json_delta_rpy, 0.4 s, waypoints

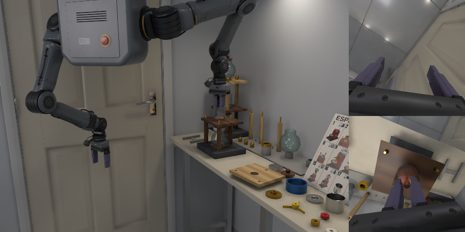R 422 -355 1026, 0 0 -100, 26 97 0, 19. L 200 215 746, 0 0 -100, 34 94 0, 94. Base. Camera -1134 -755 1357, 90 37 -22, 38 -93 -2

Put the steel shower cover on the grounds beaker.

{"right": {"position": {"x": -1.6, "y": -3.2, "z": 49.1}}, "left": {"position": {"x": 0.2, "y": 0.2, "z": 0.0}}, "base": {"forward": -0.1, "left": -0.1, "turn_left": 0.0}}
